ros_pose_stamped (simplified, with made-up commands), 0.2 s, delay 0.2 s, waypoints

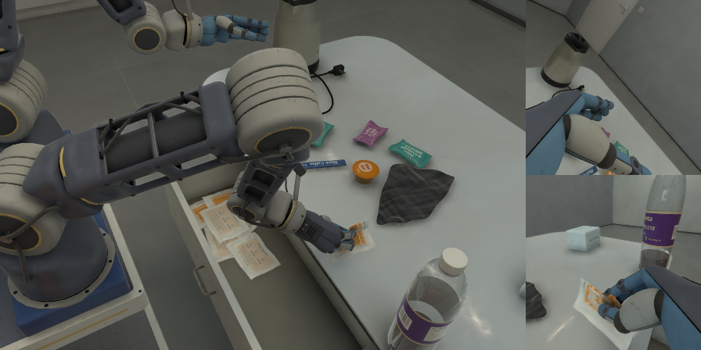R 692 -252 506, 76 2 -66, 11 -99 9, 0, tips 14 36 102, 20 45 106, 5 46 104, -9 36 47. L 668 70 799, 71 -69 -9, -65 -71 27, 81, tips 13 10 103, 18 -89 104, 3 -89 105, -11 -90 102. Camera 289 -636 1196, 34 62 -70, 88 -48 0
right_pose: {position: {x: 0.6921, y: -0.2522, z: 0.5059}, orientation: {x: 0.907, y: 0.067, z: 0.415, w: 0.018}}
right_gripper: {position: 0.0000}
right_thumb: {thumb_x: 0.0138, thumb_y: 0.0359, thumb_z: 0.1019}
right_index: {index_x: 0.0203, index_y: 0.0453, index_z: 0.1061}
right_middle: {middle_x: 0.0053, middle_y: 0.0459, middle_z: 0.1043}
right_ring: {ring_x: -0.0086, ring_y: 0.0362, ring_z: 0.0468}
left_pose: {position: {x: 0.6681, y: 0.0696, z: 0.7992}, orientation: {x: 0.715, y: -0.182, z: 0.585, w: 0.336}}
left_gripper: {position: 0.0806}
left_thumb: {thumb_x: 0.0126, thumb_y: 0.0103, thumb_z: 0.1033}
left_index: {index_x: 0.0178, index_y: -0.0890, index_z: 0.1043}
left_middle: {middle_x: 0.0034, middle_y: -0.0895, middle_z: 0.1053}
left_ring: {ring_x: -0.0106, ring_y: -0.0901, ring_z: 0.1021}

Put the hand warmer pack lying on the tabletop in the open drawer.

right_pose: {position: {x: 0.6760, y: -0.2525, z: 0.5379}, orientation: {x: 0.909, y: 0.069, z: 0.411, w: 0.023}}
right_thumb: {thumb_x: 0.0139, thumb_y: 0.0431, thumb_z: 0.0998}
right_index: {index_x: 0.0176, index_y: 0.0350, index_z: 0.1014}
right_middle: {middle_x: 0.0049, middle_y: 0.0408, middle_z: 0.1017}
right_ring: {ring_x: -0.0086, ring_y: 0.0362, ring_z: 0.0467}
left_pose: {position: {x: 0.6681, y: 0.0697, z: 0.7992}, orientation: {x: 0.715, y: -0.182, z: 0.585, w: 0.336}}
